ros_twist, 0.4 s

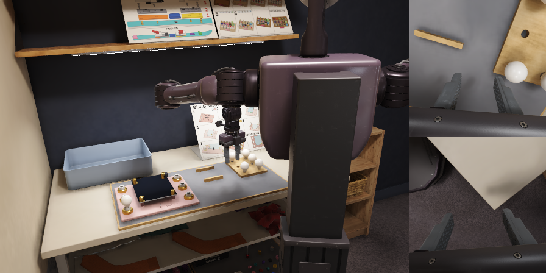R 462 -217 922, 0 0 -100, 99 -14 0, 69. L 416 248 888, -1 0 -100, 65 -76 0, 45. Base. Camera -868 169 1459, 93 14 -34, 14 -99 -4

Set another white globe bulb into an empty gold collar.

right_twist: {linear: {x: 0.001, y: -0.003, z: -0.001}, angular: {x: 0.00, y: 0.00, z: 0.00}}
right_gripper: {position: 0.069}
left_twist: {linear: {x: 0.097, y: -0.118, z: -0.013}, angular: {x: 0.01, y: -0.01, z: 0.37}}
left_gripper: {position: 0.045}
cmd_vel: {linear: {x: 0.000, y: 0.000}, angular: {z: 0.000}}
